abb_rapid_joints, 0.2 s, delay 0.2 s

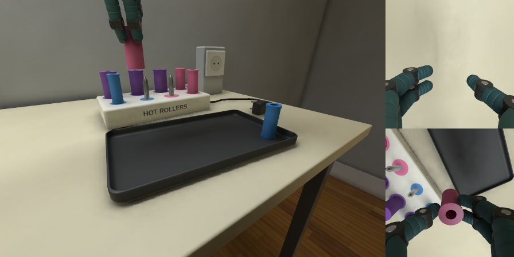R joints 116 62 -65 103 104 -101 -82, 486 -137 976, -1 0 -100, -88 48 1, 22, tips 0 -20 145, 12 18 146, -12 19 146. L joints 91 82 -43 115 -79 103 57, 454 269 950, 0 -2 -100, 100 0 0, 46, tips 0 32 146, 12 -31 147, -12 -31 147. Torso joints 385. Base. Head -33 24. Camera 173 -50 943, 77 -50 -41, -55 -84 0
T_ROB_R: MoveAbsJ [116.2,62.3,-65.1,103.2,103.5,-100.7,-82.1], vmax, fine, tool0;
T_ROB_R: g_MoveTo 22.1;
T_ROB_R: Set_thumb [0.0,-20.3,145.3];
T_ROB_R: Set_index [11.5,18.3,146.5];
T_ROB_R: Set_middle [-11.5,19.5,146.0];
T_ROB_L: MoveAbsJ [91.4,81.5,-43.2,114.5,-79.1,103.1,56.9], vmax, fine, tool0;
T_ROB_L: g_MoveTo 45.8;
T_ROB_L: Set_thumb [0.0,32.1,145.7];
T_ROB_L: Set_index [11.5,-30.6,146.7];
T_ROB_L: Set_middle [-11.5,-31.0,146.7];
Set_torso [385.0];
Set_base [0.0,0.0,0.0];
Set_head [-33.0,23.9];

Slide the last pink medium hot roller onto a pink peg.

T_ROB_R: MoveAbsJ [115.7,66.2,-66.4,94.8,101.5,-101.5,-93.2], vmax, fine, tool0;
T_ROB_R: g_MoveTo 7.7;
T_ROB_R: Set_thumb [0.0,-13.4,143.2];
T_ROB_R: Set_index [11.5,13.0,145.1];
T_ROB_R: Set_middle [-11.5,14.8,144.5];
T_ROB_L: MoveAbsJ [91.5,81.6,-43.1,114.5,-79.0,103.3,56.9], vmax, fine, tool0;
T_ROB_L: g_MoveTo 45.9;
T_ROB_L: Set_thumb [0.0,32.0,145.8];
T_ROB_L: Set_index [11.5,-30.9,146.8];
T_ROB_L: Set_middle [-11.5,-31.4,146.8];
Set_torso [384.0];
Set_base [-0.1,0.0,0.0];
